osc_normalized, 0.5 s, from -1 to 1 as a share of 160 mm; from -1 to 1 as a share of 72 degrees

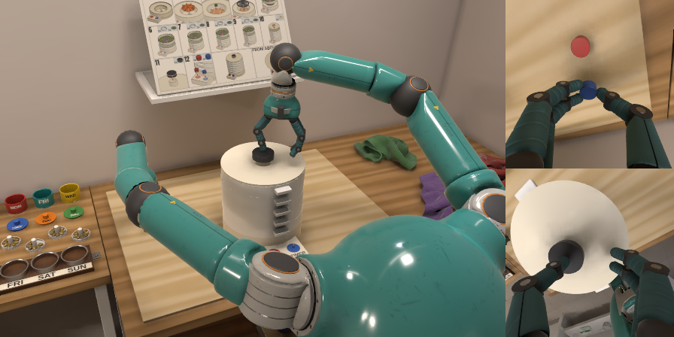R 508 14 279, 2 2 -100, -50 -86 -3, 59, tips 0 -39 146, 12 38 147, -12 37 146. L 702 332 58, 21 -12 -97, 50 87 0, 18, tips 0 18 145, 12 -18 146, -12 -17 146. Base. Camera -452 499 874, 78 -34 -52, -39 -92 1

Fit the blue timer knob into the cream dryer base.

[0.000, 0.000, 0.000, 0.000, 0.000, 0.000, 0.02, 0.000, 0.000, 0.000, 0.000, 0.000, 0.000, 0.000, 0.000, 0.000, -0.411, -0.203, 0.249, 0.008, -0.004, -0.619, 0.95, 0.000, -0.017, -0.006, 0.000, 0.012, -0.005, 0.000, 0.017, -0.004, 0.000, 0.000, 0.000]
